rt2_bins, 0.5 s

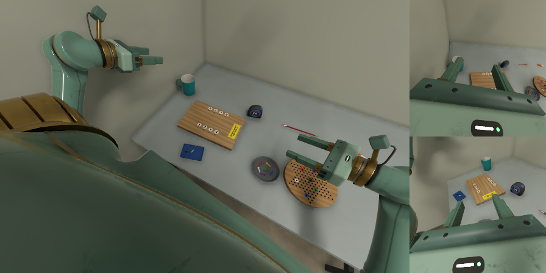R 431 -63 226, 13 93 -33, 99 -14 1, 65. L 391 464 341, 92 -13 -38, -14 -99 1, 68. Camera 109 41 598, 43 31 -85, 59 -81 0

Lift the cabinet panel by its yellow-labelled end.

0 155 173 82 87 138 103 208 119 106 50 133 99 130 255
